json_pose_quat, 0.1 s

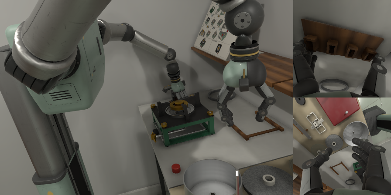R 524 -219 1144, -1 0 -100, -96 27 1, 51, tips 0 -35 145, 23 33 146, 0 34 147, -23 33 147. L 425 598 822, 9 1 -100, -30 95 -2, 126, tips 0 86 139, 23 -88 138, 0 -80 143, -23 -76 144. Base. Camera 340 -740 1448, -8 92 -38, 99 2 -17
{"right": {"position": [0.524, -0.219, 1.144], "rotation": [0.001, 0.606, -0.795, -0.002], "gripper": 0.051, "thumb": [0.000, -0.035, 0.145], "index": [0.023, 0.033, 0.146], "middle": [0.000, 0.034, 0.147], "ring": [-0.023, 0.033, 0.147]}, "left": {"position": [0.425, 0.598, 0.822], "rotation": [0.048, -0.153, 0.987, 0.000], "gripper": 0.126, "thumb": [0.000, 0.086, 0.139], "index": [0.023, -0.088, 0.138], "middle": [0.000, -0.080, 0.143], "ring": [-0.023, -0.076, 0.144]}, "base": [0.000, 0.000, 0.000]}

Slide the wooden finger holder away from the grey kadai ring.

{"right": {"position": [0.523, -0.219, 1.144], "rotation": [0.001, 0.606, -0.795, -0.003], "gripper": 0.052, "index": [0.023, 0.033, 0.147], "ring": [-0.023, 0.034, 0.146]}, "left": {"position": [0.400, 0.596, 0.820], "rotation": [0.034, -0.153, 0.988, -0.002], "thumb": [0.000, 0.074, 0.145], "index": [0.023, -0.069, 0.147], "middle": [0.000, -0.081, 0.142], "ring": [-0.023, -0.076, 0.145]}}
